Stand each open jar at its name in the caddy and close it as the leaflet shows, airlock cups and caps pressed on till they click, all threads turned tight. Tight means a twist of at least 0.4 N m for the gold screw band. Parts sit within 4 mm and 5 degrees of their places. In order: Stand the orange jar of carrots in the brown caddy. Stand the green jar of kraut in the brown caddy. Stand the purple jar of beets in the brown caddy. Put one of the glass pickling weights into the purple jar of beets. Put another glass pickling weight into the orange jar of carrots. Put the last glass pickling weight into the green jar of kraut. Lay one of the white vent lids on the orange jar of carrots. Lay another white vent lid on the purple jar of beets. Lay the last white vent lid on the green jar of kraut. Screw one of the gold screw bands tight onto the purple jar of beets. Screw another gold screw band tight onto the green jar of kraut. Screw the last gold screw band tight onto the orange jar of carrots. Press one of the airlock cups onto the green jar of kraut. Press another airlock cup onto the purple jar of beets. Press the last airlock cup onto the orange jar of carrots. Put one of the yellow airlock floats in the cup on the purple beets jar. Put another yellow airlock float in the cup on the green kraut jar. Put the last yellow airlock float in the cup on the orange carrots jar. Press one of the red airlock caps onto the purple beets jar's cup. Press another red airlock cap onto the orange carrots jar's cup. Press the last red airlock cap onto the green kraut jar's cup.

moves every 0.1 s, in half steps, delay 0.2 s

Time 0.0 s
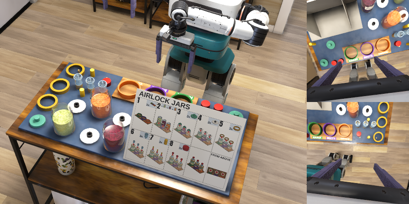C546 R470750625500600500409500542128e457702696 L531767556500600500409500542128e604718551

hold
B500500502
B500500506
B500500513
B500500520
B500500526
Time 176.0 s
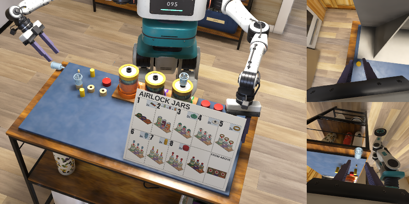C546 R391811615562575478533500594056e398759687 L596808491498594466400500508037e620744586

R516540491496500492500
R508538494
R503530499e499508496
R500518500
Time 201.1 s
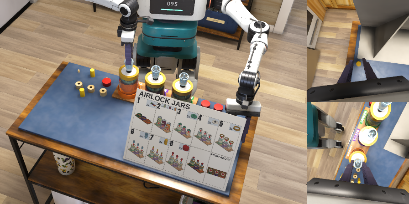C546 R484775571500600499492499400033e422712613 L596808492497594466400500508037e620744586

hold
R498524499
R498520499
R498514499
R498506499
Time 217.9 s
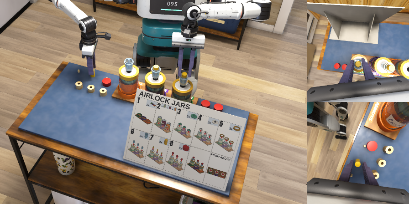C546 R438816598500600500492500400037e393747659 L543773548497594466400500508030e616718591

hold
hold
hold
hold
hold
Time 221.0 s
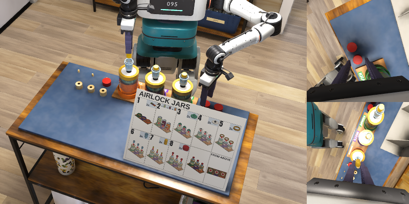C546 R484760571500600500492500400020e425706615 L572814553500600500444500417057e634737594

R497508501
R499518504501500498500
R499522502
R500524500
R500528500
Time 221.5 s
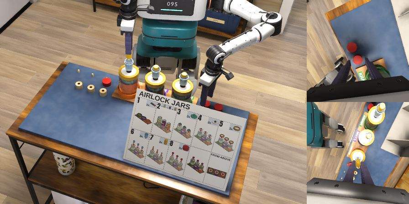C546 R484763571500600500492500400020e424708615 L572814553500600500444500417057e634737594

R500534500
R500536500
R500532500
R500522500
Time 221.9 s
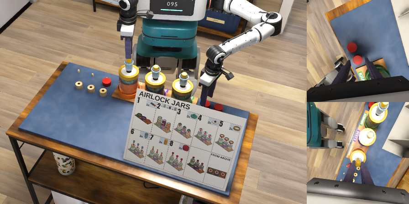C546 R484768571500600500492500400020e423710614 L572814553500600500444500417057e634737594

R500510500
R500504500
hold
hold
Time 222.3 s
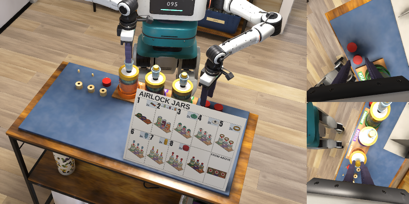C546 R484773571500600500492500400020e422712614 L572814553500600500444500417057e634737594

R500502500500500500510 L502506501
L502514501
L502528501
L501538498
L501536498
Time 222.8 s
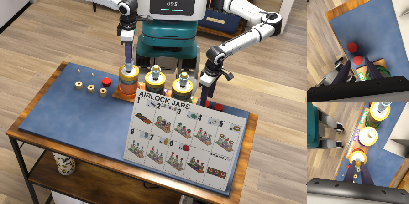C546 R484773571500600500492500400020e422712614 L572816553500600500444500417057e634739594

L500526500498500499500
L500514500
L499506502
L500502500
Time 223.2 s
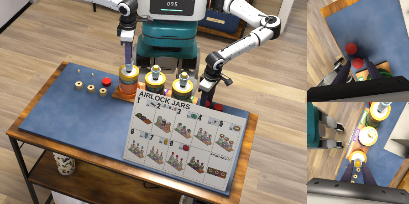C546 R484774571500600500492500400030e422712614 L572823553500600500444500417057e634741593

hold
L500500500500500500471
hold
hold
hold
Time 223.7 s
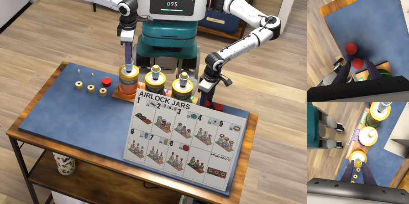C546 R484774571500600500492500400030e422712614 L572824553500600499444500417057e634742593

hold
hold
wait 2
R500492500 L500492500
R500480500500498500500 L500480500
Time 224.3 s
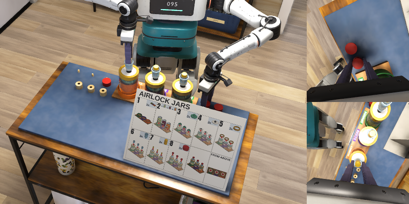C546 R484774571500600500492500400030e422712614 L572824553500600500444500417041e634742593

R497458503500492500500 L499456502
R489442507500480500526 L497430503
R474448512500454500500 L490410509e498456506
R462468518500430500500 L481402517e490450503
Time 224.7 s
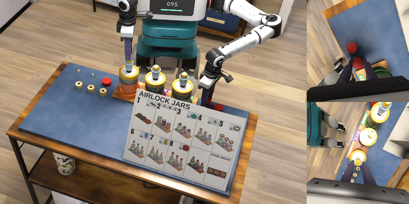C546 R483767571501600500497500400030e422710614 L572817553500600499444499417041e634740594

R456490523500418500500 L472402524e485452501
R453506526499412502500 L467406529e479454499
R453524526499410502500 L460410530e470456496
R453540524500410500500 L451414531e463454496
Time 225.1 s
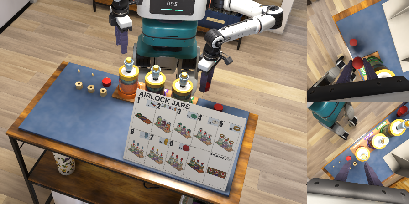C546 R473762576501600500556500417056e415714620 L566793558500600499444499417041e632727595

R453558524502408501500 L442420533
R453574524500410500500 L434424532
R459592521500422500500e460552541 L427432527
R465604520500434500500 L419438520
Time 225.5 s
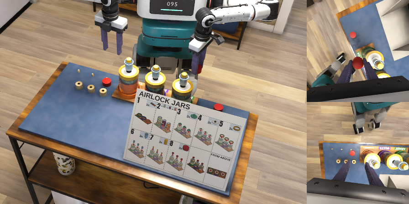C546 R464772581500600500594500465056e408722624 L556776564500600499444499417041e625719594

R474608514500448500500 L411448511
R482610509500464500500 L406456501
R490602505500478500500 L403470487
R494586504498488499500 L402484476e397490498
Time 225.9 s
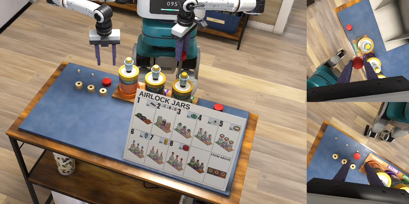C546 R457795585500600500599499510056e400734632 L537763568500600500444500417041e609711592

R497562503 L413506469e405502498
R498540499 L428524468e424514499
R501520498499500502500 L457534476
R500508500 L485532488
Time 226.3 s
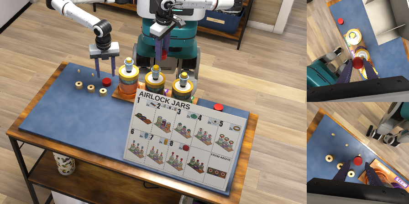C546 R456813585501600500598499519056e399741634 L515762562501600500444501417041e582710590

R500502500500500500500 L499522496
L501510498
R500500500
hold
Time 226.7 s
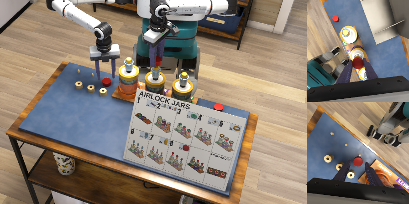C546 R456814585500600500598500519056e399742634 L513767560500600499444499417041e581713589

hold
L503506499
L503514499502500501500
L501520498
L501524498
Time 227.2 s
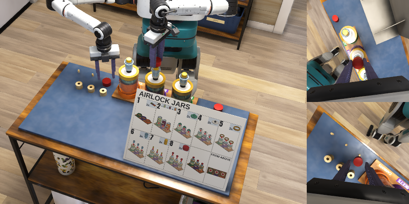C546 R456814585500600500598500519056e399742634 L513768560500600500444500417041e581713589

L500524500
L500520500
L500518500
L500516500
